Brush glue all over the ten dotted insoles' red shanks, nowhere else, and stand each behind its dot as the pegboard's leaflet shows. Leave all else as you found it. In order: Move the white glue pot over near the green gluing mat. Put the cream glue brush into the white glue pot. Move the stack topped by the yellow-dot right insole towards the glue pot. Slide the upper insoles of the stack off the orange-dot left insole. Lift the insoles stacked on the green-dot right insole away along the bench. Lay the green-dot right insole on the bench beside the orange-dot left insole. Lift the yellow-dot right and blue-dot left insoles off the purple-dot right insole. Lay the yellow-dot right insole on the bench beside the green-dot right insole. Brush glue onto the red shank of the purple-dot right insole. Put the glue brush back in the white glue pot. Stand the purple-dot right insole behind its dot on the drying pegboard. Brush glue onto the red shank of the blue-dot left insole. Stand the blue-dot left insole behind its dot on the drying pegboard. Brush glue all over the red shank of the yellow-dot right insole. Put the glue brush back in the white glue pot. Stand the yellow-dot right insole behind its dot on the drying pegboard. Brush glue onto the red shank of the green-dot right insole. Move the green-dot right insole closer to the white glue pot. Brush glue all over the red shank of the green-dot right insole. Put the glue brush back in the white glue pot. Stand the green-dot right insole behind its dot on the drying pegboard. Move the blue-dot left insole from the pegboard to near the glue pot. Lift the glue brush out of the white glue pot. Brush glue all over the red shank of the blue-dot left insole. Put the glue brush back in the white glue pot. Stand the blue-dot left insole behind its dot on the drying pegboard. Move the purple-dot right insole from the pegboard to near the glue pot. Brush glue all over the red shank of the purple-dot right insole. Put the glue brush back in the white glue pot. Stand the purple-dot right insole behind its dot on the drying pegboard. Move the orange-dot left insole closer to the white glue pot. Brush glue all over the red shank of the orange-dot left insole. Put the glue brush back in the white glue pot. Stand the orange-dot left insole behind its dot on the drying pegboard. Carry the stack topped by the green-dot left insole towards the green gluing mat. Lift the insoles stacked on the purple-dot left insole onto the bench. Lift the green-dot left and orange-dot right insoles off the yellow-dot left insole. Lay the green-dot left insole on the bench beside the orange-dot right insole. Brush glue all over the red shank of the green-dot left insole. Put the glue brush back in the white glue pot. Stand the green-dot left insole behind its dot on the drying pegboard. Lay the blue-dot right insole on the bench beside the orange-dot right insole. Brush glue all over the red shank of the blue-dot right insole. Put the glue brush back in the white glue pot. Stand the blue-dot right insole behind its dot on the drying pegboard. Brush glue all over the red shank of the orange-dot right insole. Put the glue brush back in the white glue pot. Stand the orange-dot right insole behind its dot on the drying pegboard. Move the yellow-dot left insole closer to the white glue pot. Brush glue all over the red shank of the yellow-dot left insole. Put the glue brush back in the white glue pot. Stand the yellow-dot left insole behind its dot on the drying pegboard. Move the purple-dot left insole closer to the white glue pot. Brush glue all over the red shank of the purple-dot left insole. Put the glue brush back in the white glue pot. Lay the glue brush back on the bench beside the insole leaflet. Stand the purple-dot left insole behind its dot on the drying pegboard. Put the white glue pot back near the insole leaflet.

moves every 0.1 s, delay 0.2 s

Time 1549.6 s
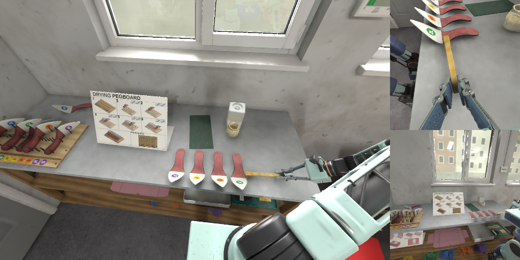C549 R608688337431571517506482598013e618565295 E506549

R468502503
R488503501500500500500
R507502499
R520501498
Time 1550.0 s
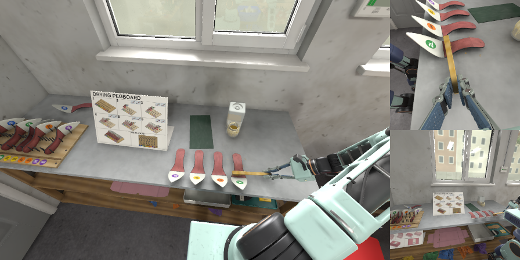C549 R593688338432571517505482598013e614559297 E506549

R526500498500500499500
R528500497
R527500497
R524500498
